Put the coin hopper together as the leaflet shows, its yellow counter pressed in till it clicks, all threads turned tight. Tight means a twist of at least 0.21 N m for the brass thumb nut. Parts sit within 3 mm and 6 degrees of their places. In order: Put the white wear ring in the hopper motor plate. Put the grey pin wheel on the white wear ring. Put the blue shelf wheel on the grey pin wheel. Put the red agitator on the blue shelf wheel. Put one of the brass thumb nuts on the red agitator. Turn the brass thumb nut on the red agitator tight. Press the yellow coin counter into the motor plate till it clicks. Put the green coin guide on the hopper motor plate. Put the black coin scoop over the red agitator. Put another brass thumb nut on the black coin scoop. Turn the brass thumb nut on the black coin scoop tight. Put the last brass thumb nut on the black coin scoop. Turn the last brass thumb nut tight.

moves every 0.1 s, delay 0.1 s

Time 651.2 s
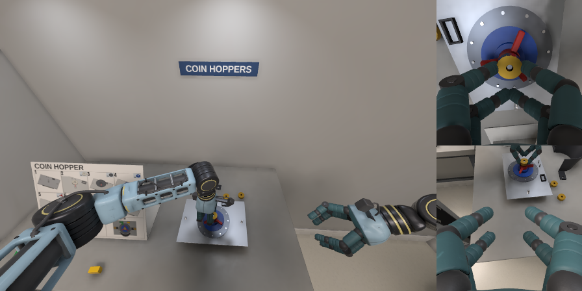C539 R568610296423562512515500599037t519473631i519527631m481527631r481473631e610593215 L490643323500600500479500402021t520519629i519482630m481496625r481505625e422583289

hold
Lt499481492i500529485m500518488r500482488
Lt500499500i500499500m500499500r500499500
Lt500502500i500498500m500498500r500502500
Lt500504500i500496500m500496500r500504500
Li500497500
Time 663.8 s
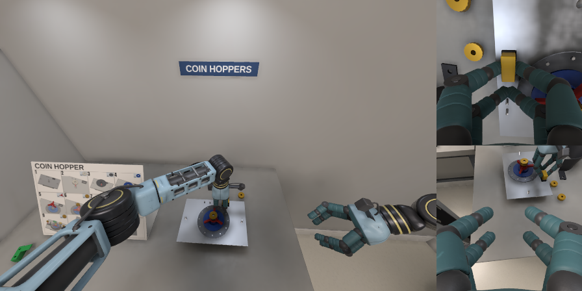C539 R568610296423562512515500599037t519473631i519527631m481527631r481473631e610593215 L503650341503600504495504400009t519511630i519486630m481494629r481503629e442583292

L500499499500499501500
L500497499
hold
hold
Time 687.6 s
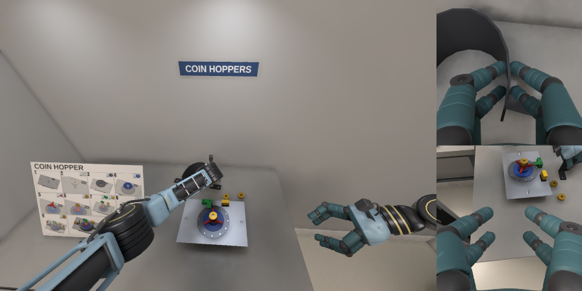C539 R568610296422562512515500599037t519473631i519527631m481527631r481473631e610593214 L490656379494580560600503506001t519507632i519490632m481489631r481509631e449591287

Li500500499m500505500
L499500499t500490495i500515493m500512494r500487493
Lt500475484i500537475m500534476r500466475
Lt500464470i500548452m500546453r500454451
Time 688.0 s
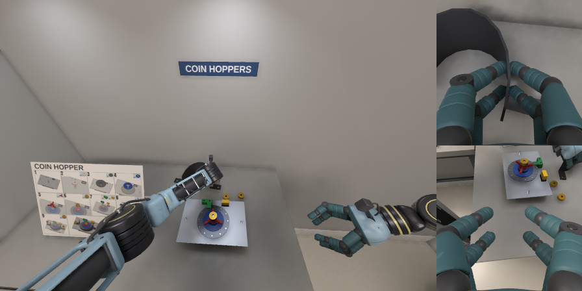C539 R568610296422562512515500599037t519473631i519527631m481527631r481473631e610593215 L490656379494580560600503506000t519506631i519491631m481491631r481506631e449591287

Lt500463467i500549445m500547446r500453444
L499499498t500464468r500454446
hold
Lm500546447
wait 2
L499487498
L499474498e486493505
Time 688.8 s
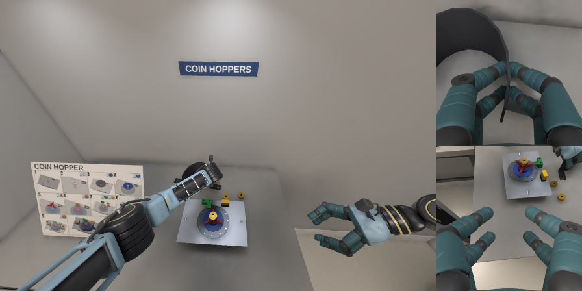C539 R568610296422562512515500599037t519473631i519527631m481527631r481473631e610593214 L490656379494580560600503506000t519504630i519493630m481492630r481505630e449591287

L498460494501501500500e476491508
L497453490500504500500
L494454483500515500500
L493459477500528500500
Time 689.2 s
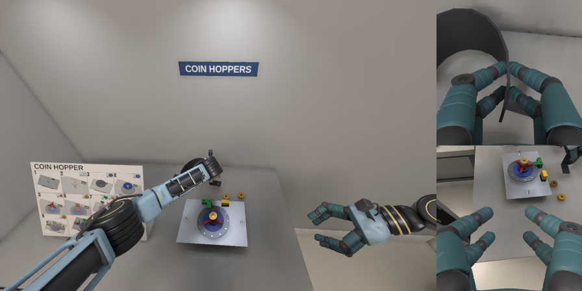C539 R568610296422562512515500599037t519473631i519527631m481527631r481473631e610593214 L490645377495580560600503504000t519504630i519492630m481492630r481505630e441589288

L491468472500537500500
L490475470500541500500e442493489
L491482470500542500500e449491488
L491486471500543500500e457489488
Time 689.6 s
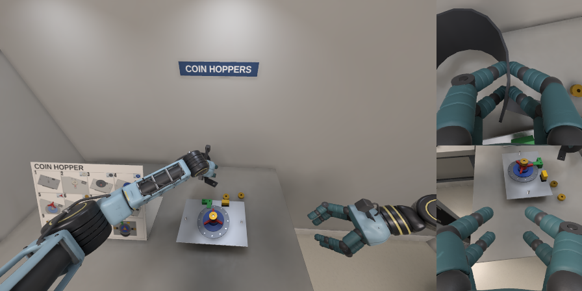C539 R568610296422562512515500599037t519473631i519527631m481527631r481473631e610593214 L488633369517580558595503468000t519504630i519492630m481492630r481505630e422588286

L492490472500543500500e465490488
L492492473500543500500
L492494474500542499500
L492495474500542499500
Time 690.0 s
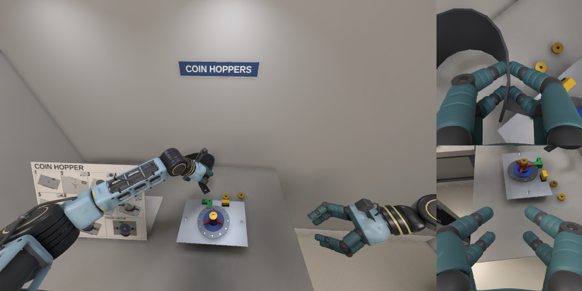C539 R568610296422562512515500599037t519473631i519527631m481527631r481473631e610593215 L486630359542580543568504427000t519504630i519492630m481492630r481505630e409585282

L493496475500542499500
L493497475500543499500
L494498475500543499500
L494498475500543499500t500465470i500548446m500546446
